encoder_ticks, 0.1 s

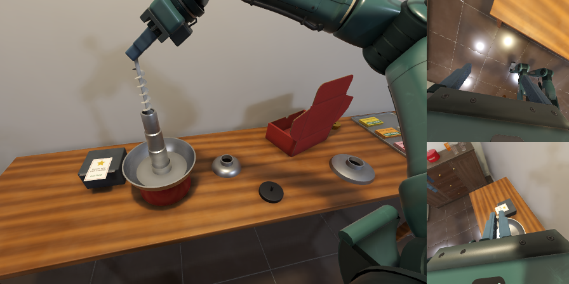R joints 115 41 -90 90 -59 55 -14, 541 -60 416, 36 70 -61, 89 -45 1, 7. L joints 45 87 -19 106 95 -115 19, 342 471 269, 0 0 -100, 0 -100 0, 110. Torso joints 335. Base. Head -24 39. Camera 108 -35 514, 71 -32 -63, -41 -91 0
3360,2517,1019,3071,1371,2672,1891,7,2560,3038,1828,3252,3132,736,2259,110,335,0,0,2048,1774,2490

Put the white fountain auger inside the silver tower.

3323,2542,980,3128,1343,2603,1887,0,2561,3037,1828,3251,3131,735,2260,110,334,0,0,2048,1774,2490
